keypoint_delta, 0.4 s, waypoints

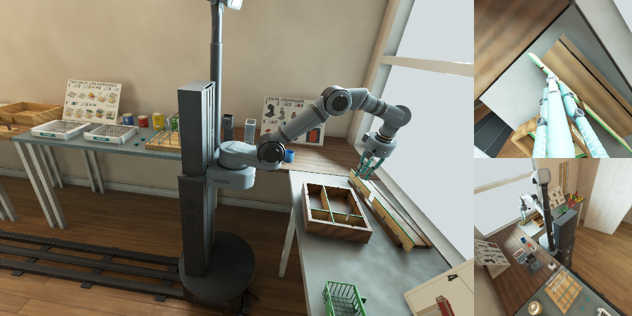R 593 490 861, 2 97 25, 100 1 -9, 30. Base. Camera 580, 3 46 89, 100 -6 0

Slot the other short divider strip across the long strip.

R510501510498500497499499505 B500500500
